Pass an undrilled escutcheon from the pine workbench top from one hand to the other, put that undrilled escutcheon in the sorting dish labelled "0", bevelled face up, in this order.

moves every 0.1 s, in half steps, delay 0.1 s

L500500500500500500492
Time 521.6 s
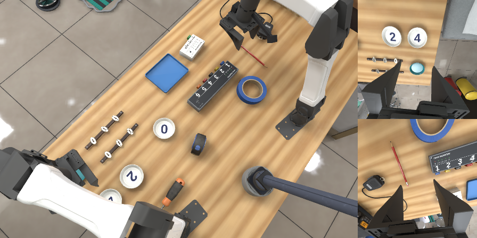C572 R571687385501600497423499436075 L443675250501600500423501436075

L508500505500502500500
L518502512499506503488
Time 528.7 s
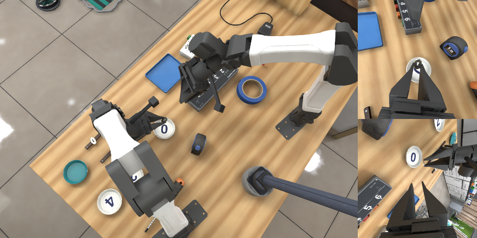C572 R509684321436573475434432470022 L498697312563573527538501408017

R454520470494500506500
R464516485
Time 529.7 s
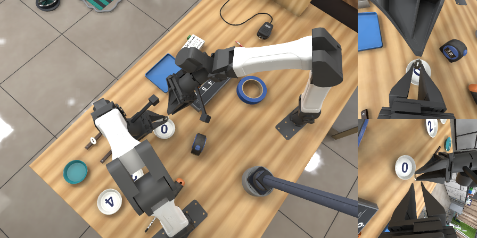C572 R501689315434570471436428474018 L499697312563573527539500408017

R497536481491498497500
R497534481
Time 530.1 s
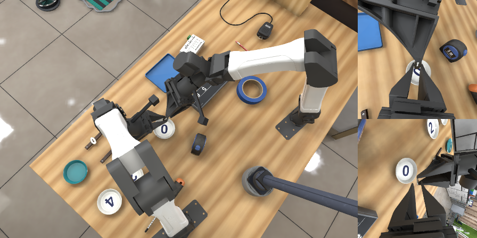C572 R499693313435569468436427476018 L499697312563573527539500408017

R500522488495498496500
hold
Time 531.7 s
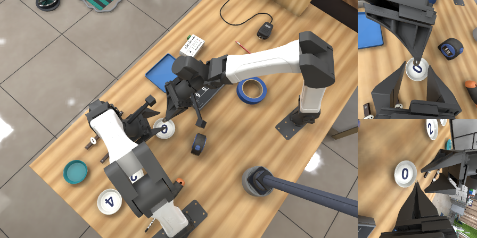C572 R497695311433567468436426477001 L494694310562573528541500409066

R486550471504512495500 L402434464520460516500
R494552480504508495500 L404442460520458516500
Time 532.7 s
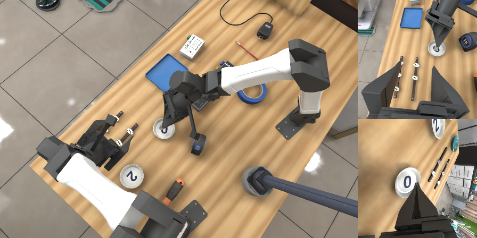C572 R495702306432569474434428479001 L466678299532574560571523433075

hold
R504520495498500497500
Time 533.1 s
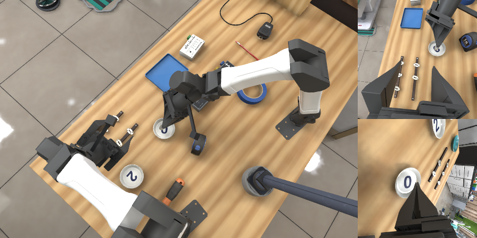C572 R495703306432569474434428479001 L466678299531574560571524433075

R505536497
R505536497
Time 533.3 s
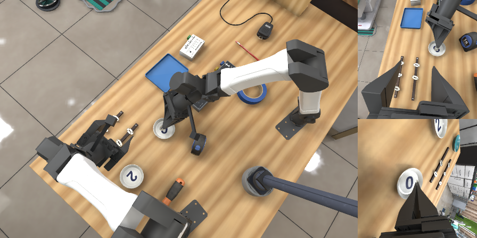C572 R495704307432569474434428480001 L466678299531574560571524433075

R504530495
R502524496
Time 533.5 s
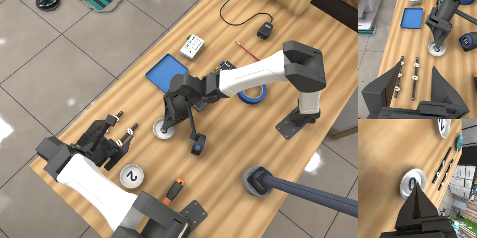C572 R495707306432569474434428480001 L466678299531574560571524433075

R503524498498500497513
hold
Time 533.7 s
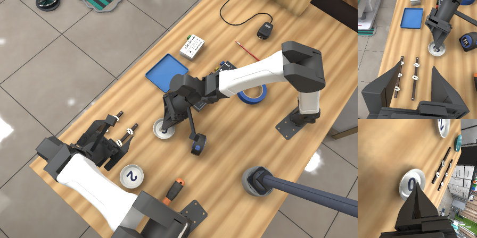C572 R495707306432568474435427480001 L466678299531574560571524433075

hold
hold
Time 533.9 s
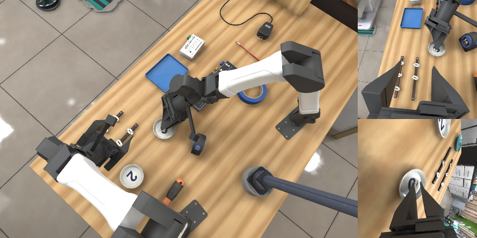C572 R495707306432568474435427480014 L466678299531574560571524433075

R508520497497500495514
hold
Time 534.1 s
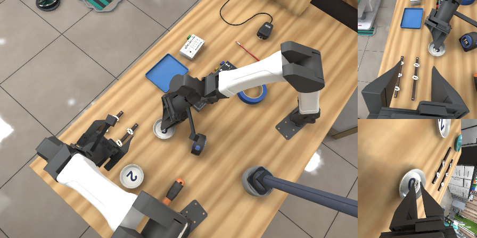C572 R495707307432568474435427480025 L466678299531574560571524433075

hold
hold
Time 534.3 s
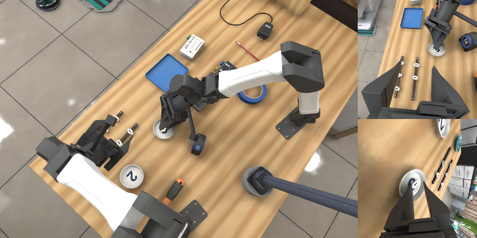C572 R495707306431568474435427480028 L466678299531574560571524433075

R513504501499500498500
R519486507500498500500
R532470508
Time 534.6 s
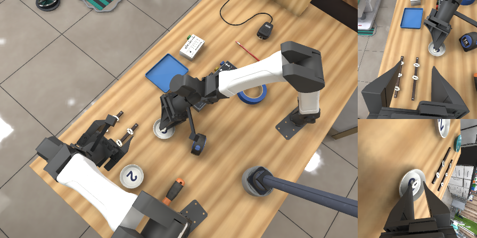C572 R495707307431568474435426480028 L466678299531574560571524433075

R538452511
R540426514
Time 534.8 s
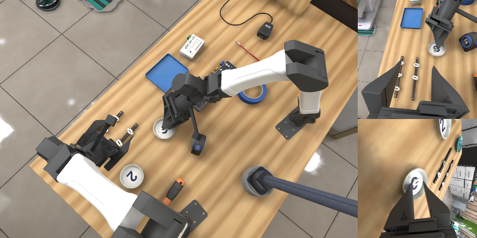C572 R498706307433569473434428479028 L466678299531574560571524433075

R543404518501500504522
R544390519
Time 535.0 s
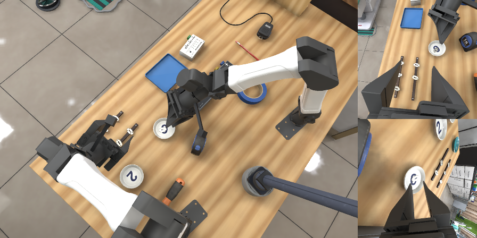C572 R501699309432569473434427479028 L466678299531574560571524433075

R546390520499500503540
R540412514499498503525
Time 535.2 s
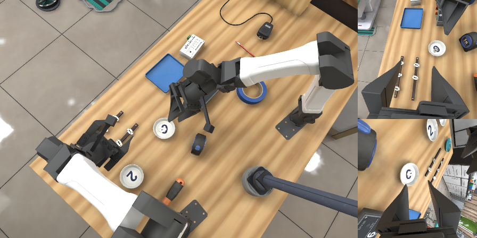C572 R505689310431568474435427480061 L466678299531574560571524433075

R528432510
R513456506
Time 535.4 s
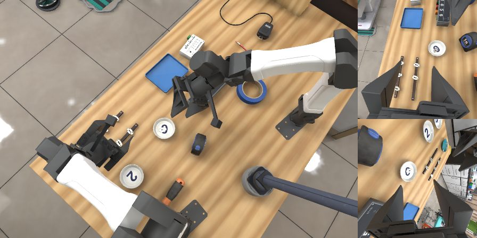C572 R509683312432568474435427480075 L466678299531574560571524433075

R505468504
R499476503
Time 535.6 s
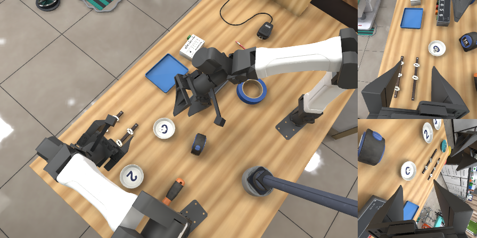C572 R510681312432568473435427480075 L466678299531574560571524433075

hold
hold
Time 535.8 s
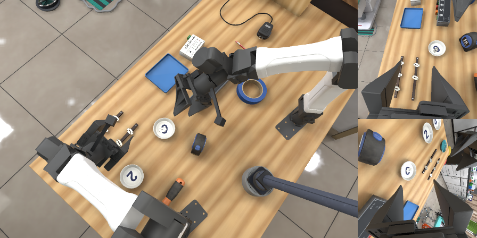C572 R510681312432568473435427480075 L466678299531574560571524433075

hold
hold
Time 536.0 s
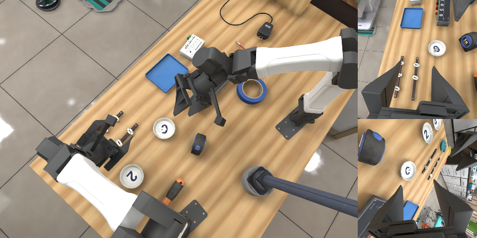C572 R510681312432568473435427480075 L466678299531574560571524433075

hold
hold
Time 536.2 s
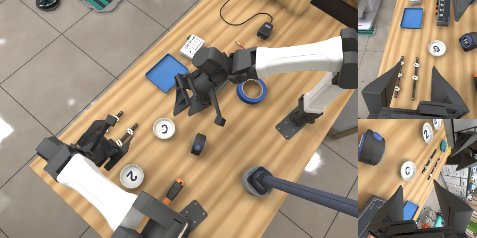C572 R510681312432568473435427480075 L466678299531574560571524433075

hold
hold
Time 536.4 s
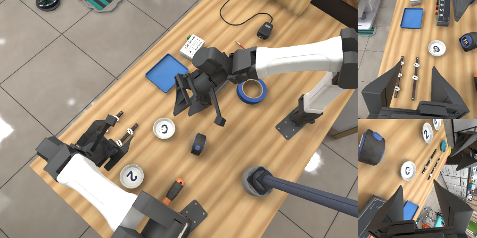C572 R510681312432568473435427480075 L466678299531574560571524433075

done
